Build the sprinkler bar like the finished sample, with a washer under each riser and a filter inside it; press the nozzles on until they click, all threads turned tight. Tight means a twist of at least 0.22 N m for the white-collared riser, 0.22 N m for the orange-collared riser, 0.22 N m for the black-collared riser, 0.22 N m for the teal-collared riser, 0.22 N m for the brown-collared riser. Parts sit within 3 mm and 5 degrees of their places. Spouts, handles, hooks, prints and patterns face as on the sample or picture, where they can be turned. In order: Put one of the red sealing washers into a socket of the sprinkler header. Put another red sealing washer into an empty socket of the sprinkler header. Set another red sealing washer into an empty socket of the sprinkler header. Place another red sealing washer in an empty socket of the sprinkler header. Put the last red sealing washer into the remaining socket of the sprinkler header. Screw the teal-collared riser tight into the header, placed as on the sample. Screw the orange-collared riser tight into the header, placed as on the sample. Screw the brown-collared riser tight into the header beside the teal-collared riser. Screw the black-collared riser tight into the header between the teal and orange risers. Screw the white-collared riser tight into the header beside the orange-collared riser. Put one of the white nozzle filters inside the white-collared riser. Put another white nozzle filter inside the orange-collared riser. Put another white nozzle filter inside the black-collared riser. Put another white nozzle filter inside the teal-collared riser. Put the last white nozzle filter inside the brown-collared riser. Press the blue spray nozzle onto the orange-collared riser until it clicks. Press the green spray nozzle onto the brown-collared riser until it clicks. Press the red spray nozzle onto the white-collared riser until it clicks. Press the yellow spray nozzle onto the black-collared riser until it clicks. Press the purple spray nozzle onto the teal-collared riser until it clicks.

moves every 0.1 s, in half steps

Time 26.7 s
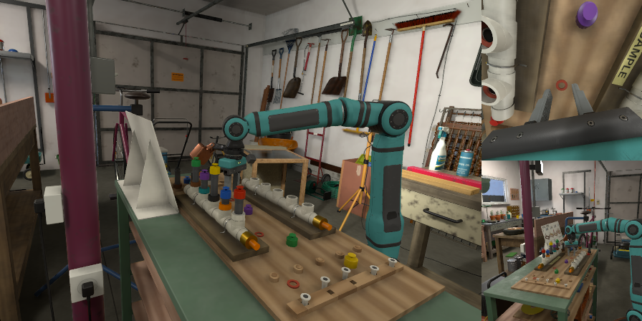C513 R495587492500600500447500415039

R502532499
R504524498
R504514498
R503508501
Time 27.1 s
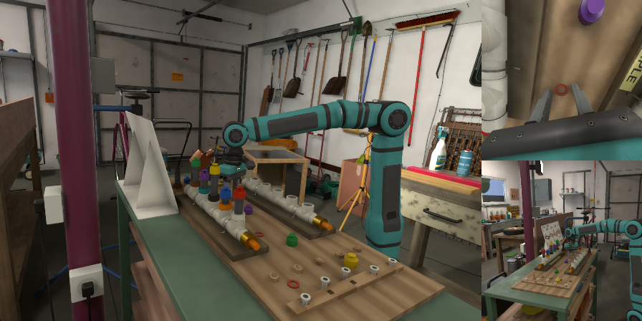C513 R495592492500600500447500415039

R503502501
hold
hold
R502496499500500500482
hold
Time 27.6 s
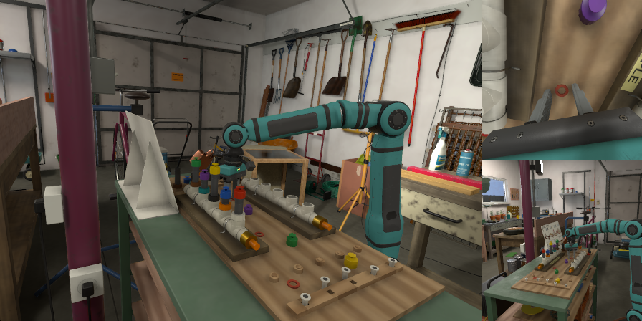C513 R495592492500600500447500415037

hold
hold
R504494498
R506472499500500500496
R514444496
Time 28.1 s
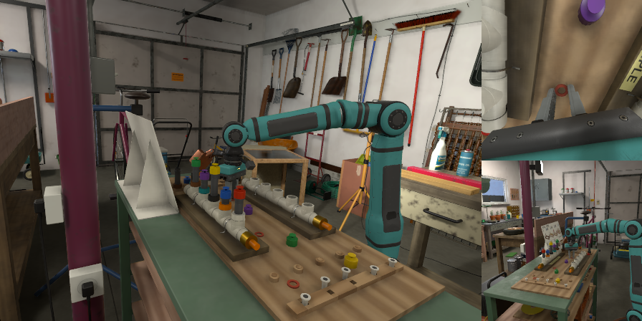C513 R495591492500600500447500415024

R535420486
R561408474
R585412464
R598420460
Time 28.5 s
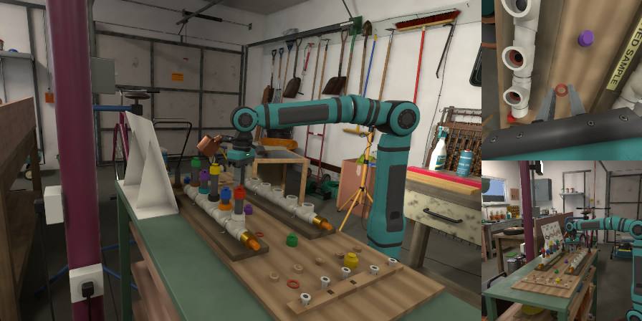C513 R503576488500600500447500415024

R605434455
R608444453
R608458453
R601472457
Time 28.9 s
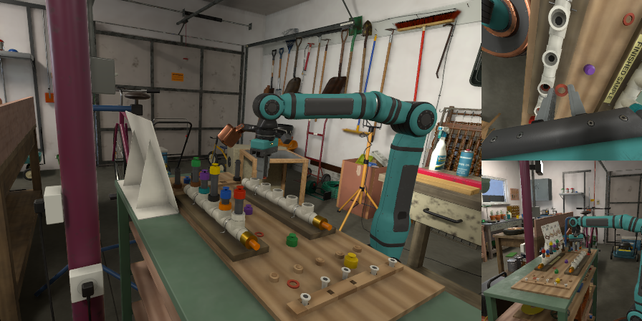C513 R522566480500600500447500415024

R578492468
R552506478
R526512490
R512510497
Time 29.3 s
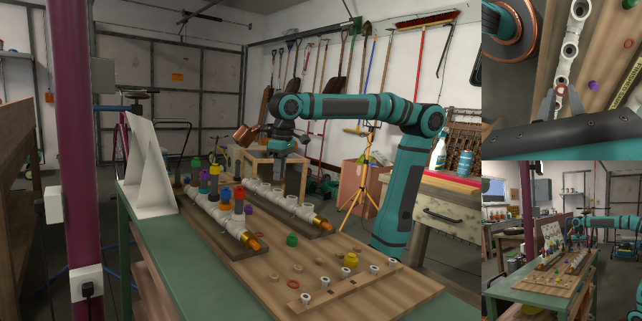C513 R533566476500600500447500415024

R504506500
hold
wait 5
R501500502
hold
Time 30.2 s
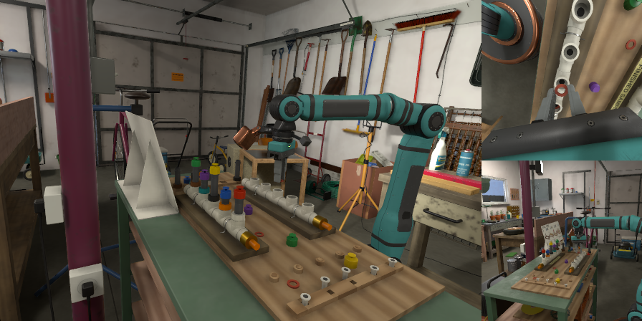C513 R533567476500600500447500415024

hold
hold
R501512502
R499524503
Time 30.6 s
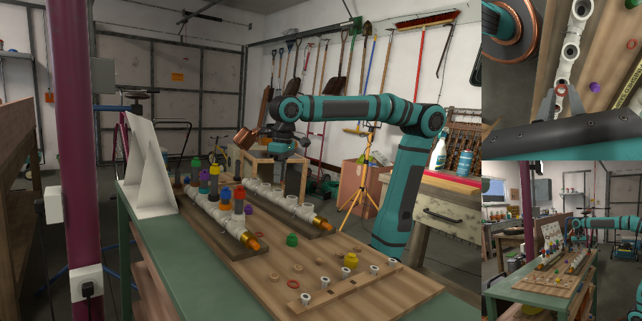C513 R533569476500600500447500415024

R499532503
R499530503
R501524502
R503516501
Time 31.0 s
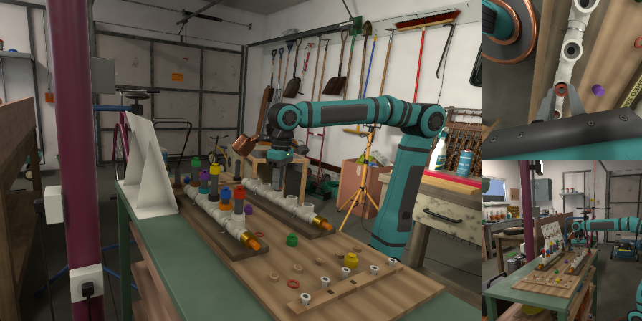C513 R533574476500600500447500415024

R503508501
R503504501
hold
hold
R502498499
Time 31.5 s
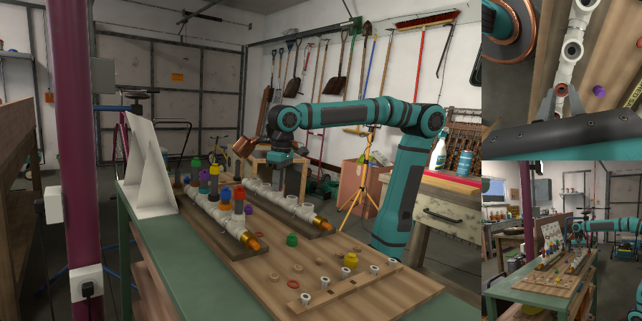C513 R533575476500600500447500415024

hold
hold
R503498501498500501510
R503498501498500501508
hold
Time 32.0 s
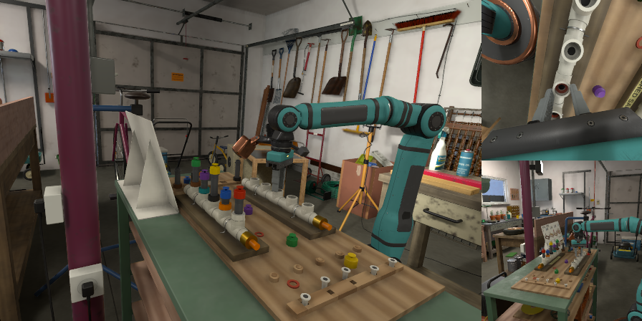C513 R533575476500600499447500415032

hold
R502494499500498500500
R499472494502482499500
R494448483502460499500
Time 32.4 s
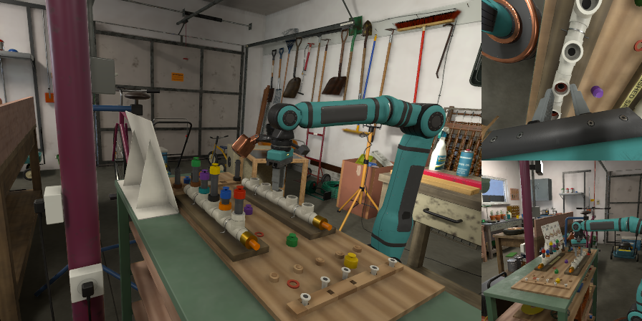C513 R533573475500600500452500412032

R486438460500426500500
R479444437500398500500
R474460422500380500500
R472476416498374501500
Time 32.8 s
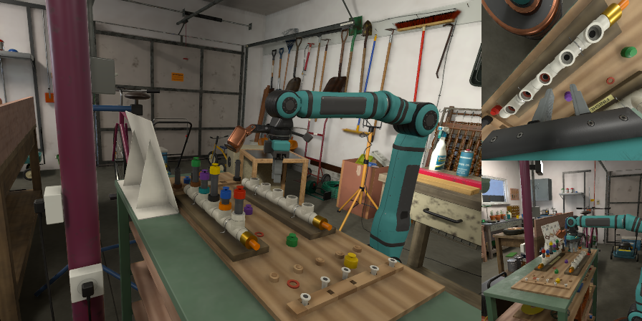C513 R529564464500600501513501401032

R472490418498372501500
R472496418498372501500
R472506418498372501500
R471514414499374498500
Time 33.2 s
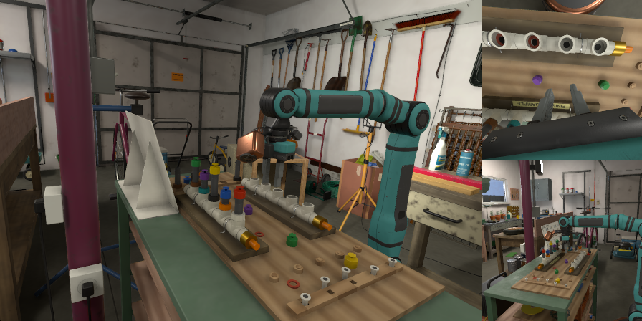C513 R523564449499600500580501440032

R468532409499380498500
R466548403499394498500
R471568414497430499500
R477578431498466501500
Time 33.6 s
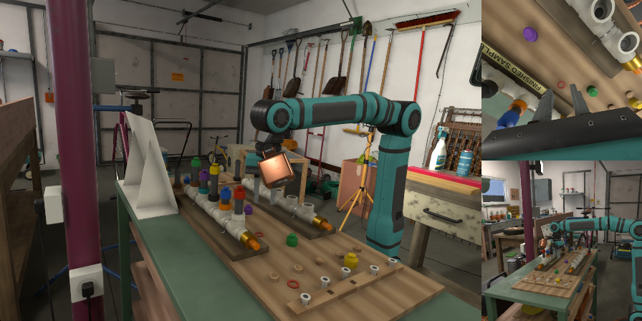C513 R518571435500600500600500492032

R487574458
R494558478
R498534492
R502518499
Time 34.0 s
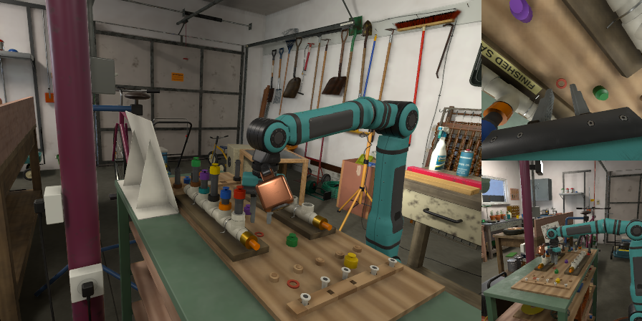C513 R516583429500600500600500496032

hold
hold
hold
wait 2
R500512500
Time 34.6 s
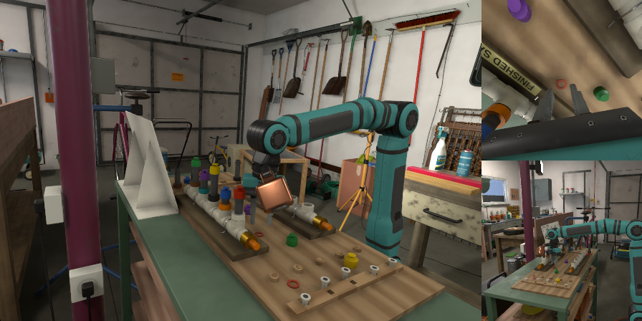C513 R516584429500600500600500496032

R499528498
R499536498
R500534500
R501524502
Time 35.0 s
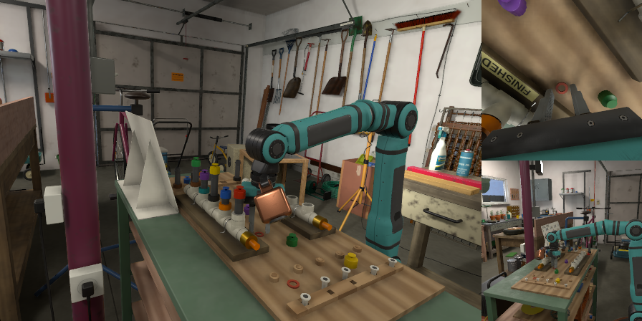C513 R516590428500600500600500496032

R501516502
hold
R503502501
hold
hold
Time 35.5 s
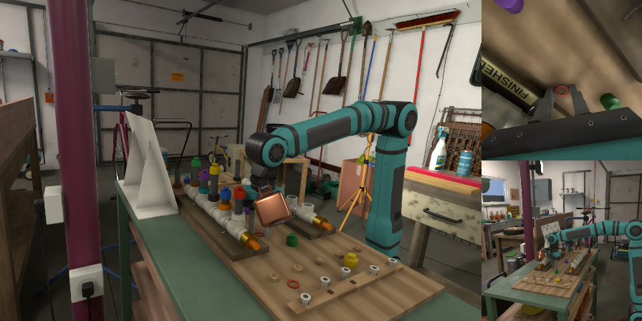C513 R516592429500600500600500496032

hold
R501498502500500500489
hold
hold
hold
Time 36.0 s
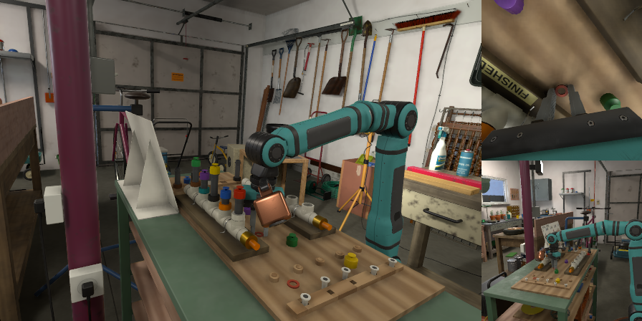C513 R516592429500600500600500496024

R503486501500500500496
R508466503
R525442510
R549426523
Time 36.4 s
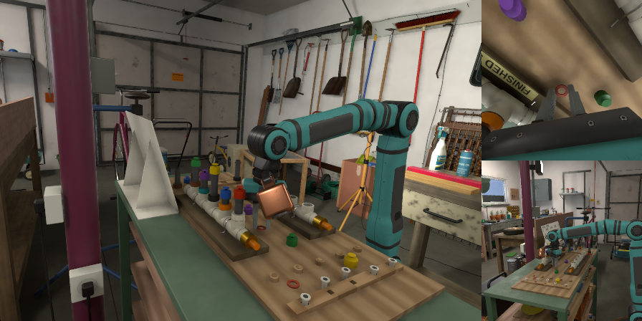C513 R518586430500600500600500496024

R571420533
R586422541
R594428544
R597434547
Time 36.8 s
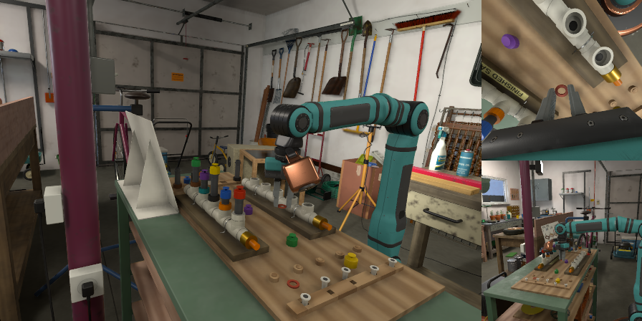C513 R533572437499600500600501496024

R596444545
R592454545
R577470537
R558490528
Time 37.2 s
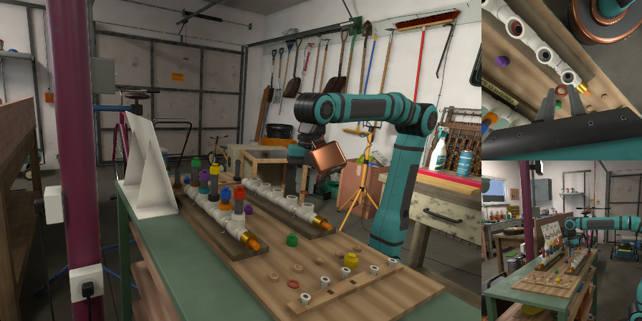C513 R548565444499600500600501496024

R535504517
R518510509
R506508504
R503504501
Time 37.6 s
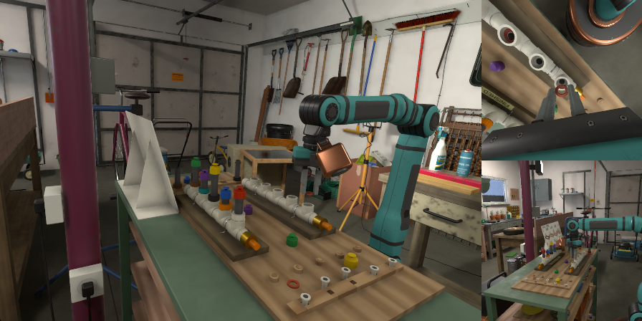C513 R551567446500600500600500496024

hold
hold
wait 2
R502512499
R502526499
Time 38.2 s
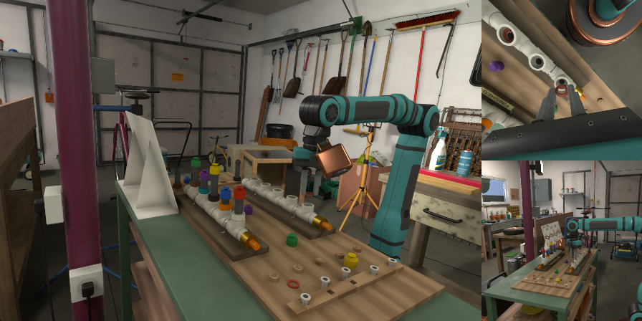C513 R551567446500600500600500496024

R502534499
R501532502
R501524502
R501518502
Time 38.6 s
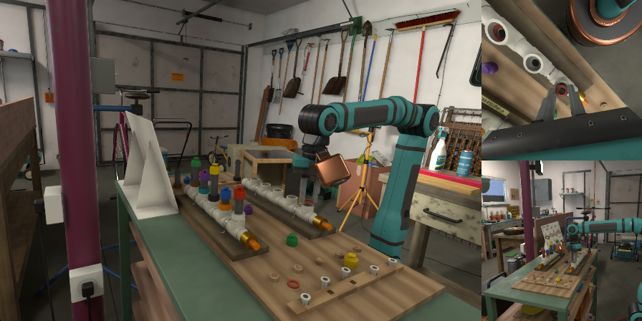C513 R551573446500600500600500496024

R503510501
R503504501
hold
hold
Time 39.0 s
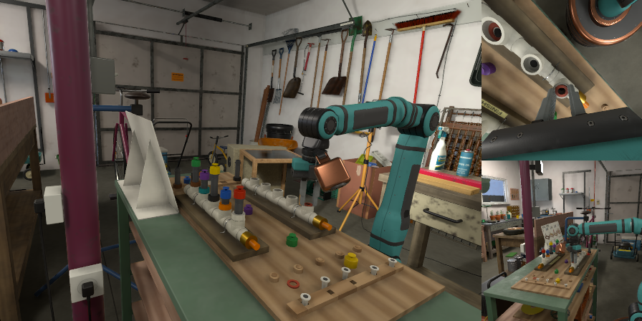C513 R551575446500600500600500496024

R500498500500500500515
hold
hold
R503498501
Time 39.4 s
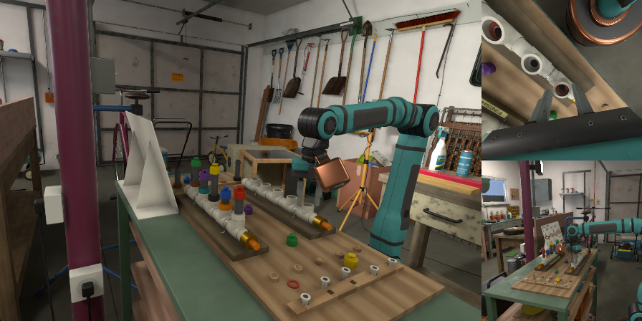C513 R551575446500600500600500496039

R502496499
R500482491500504500500
R493470477500510500500
R482470444500524500500
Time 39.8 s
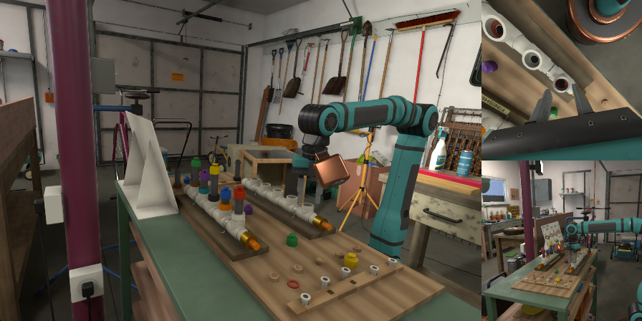C513 R550572443500600500600500492039

R472482413500536500500
R465494388500548500500
R463502380500556500500
R464508378498562501500
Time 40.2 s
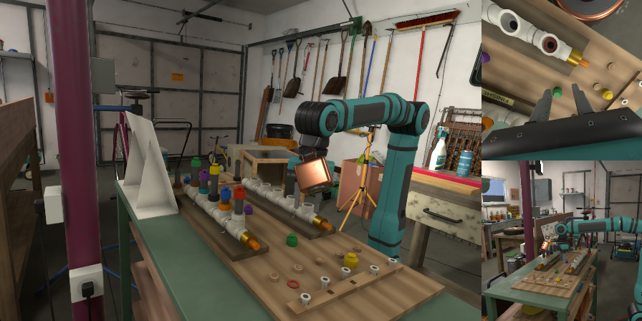C513 R544571423500600501593500463039

R463512380498566501500
R463516380498566501500
R463518380498566501500
R463522380500564500500
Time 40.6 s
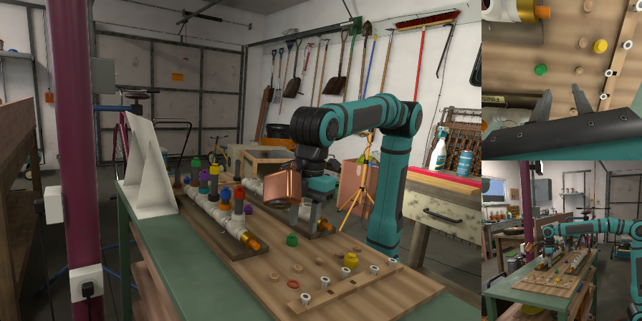C513 R537574401500600500570500428039

R465526384500562500500
R466530390500554500500
R470532404498544501500
R477530429498532501500
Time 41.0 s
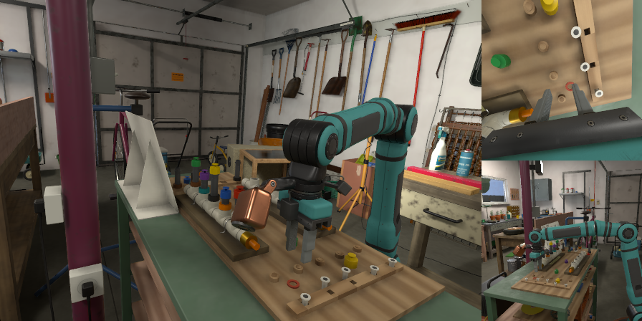C513 R531580382500600501543500410039

R486528456498520501500
R494520478498510501500
R498510492
R500504500
